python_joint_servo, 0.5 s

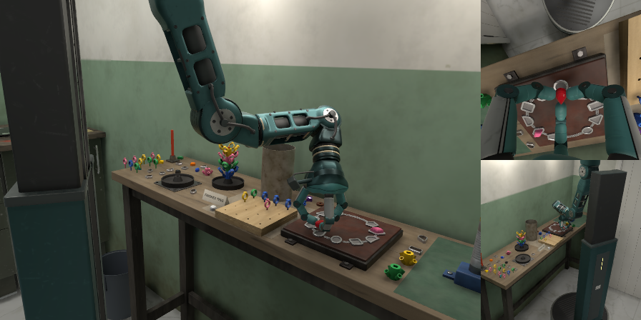R joints -4 11 82 -39 -107 -74, 419 -44 893, 0 0 -100, 33 94 0, 19, tips 0 -18 136, 15 9 136, -15 9 136. Torso joints 836. Base. Camera -3 -682 1254, 31 91 -27, 95 -32 3
arm.servo_j([-0.064, 0.194, 1.440, -0.673, -1.874, -1.297])
arm.gripper.move(0.019)
arm.move_thumb(0.000, -0.018, 0.136)
arm.move_index(0.015, 0.009, 0.136)
arm.move_middle(-0.015, 0.009, 0.136)
torso.move(0.836)
base.move(0.000, 0.000, 0.000)

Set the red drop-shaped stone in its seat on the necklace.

arm.servo_j([-0.063, 0.198, 1.372, -0.662, -1.825, -1.257])
arm.gripper.move(0.003)
arm.move_thumb(0.000, -0.016, 0.135)
arm.move_index(0.012, 0.006, 0.133)
arm.move_middle(-0.013, 0.007, 0.135)
